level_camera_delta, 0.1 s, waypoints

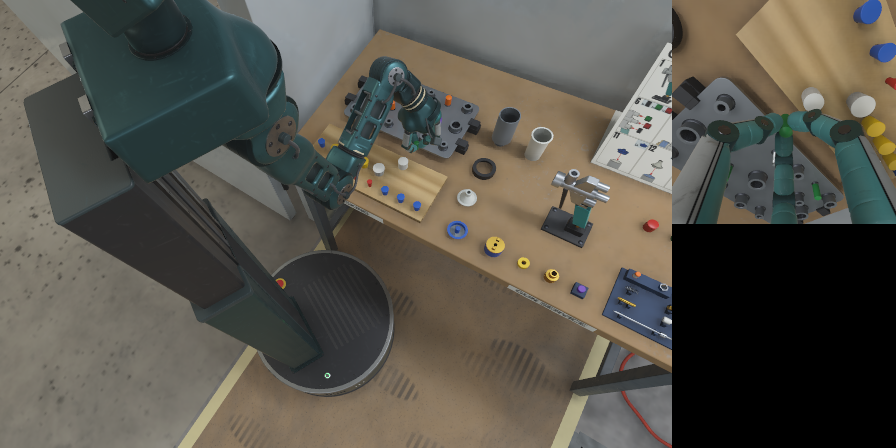R 95 902 644, 0 100 0, -98 0 20, 7, tips 0 -10 152, 11 7 152, -10 6 152. Base. Camera 981, -11 90 42, 99 13 0

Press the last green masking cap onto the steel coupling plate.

R491500551501494500493t500507497i488493493m510495494 B500500499
